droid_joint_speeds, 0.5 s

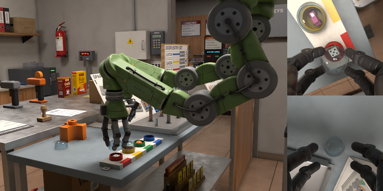R joints -11 33 28 48 126 140 117, 629 -89 931, 0 0 -100, 94 35 0, 53, tips 18 -35 147, 18 35 147, -18 35 146, -18 -35 146. L joints 8 -26 73 71 106 164 68, 440 245 932, 0 0 -100, -87 50 0, 31, tips 18 23 146, 18 -24 146, -18 -24 146, -18 24 146. Torso joints 724. Base. Camera -114 1048 1241, 48 -86 -15, -88 -48 -2

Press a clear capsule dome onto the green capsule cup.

[0.00, 0.00, -0.02, 0.01, 0.01, -0.02, 0.01, 0.61, 0.000, 0.007, 0.000, 0.000, -0.006, 0.000, 0.000, -0.006, 0.000, 0.000, 0.006, 0.000, -0.01, 0.01, -0.12, 0.02, 0.28, -0.31, 0.28, 0.87, 0.000, 0.000, 0.000, 0.000, 0.000, 0.000, 0.000, 0.000, 0.000, 0.000, 0.000, 0.000, 0.002, 0.000, 0.000, 0.000]
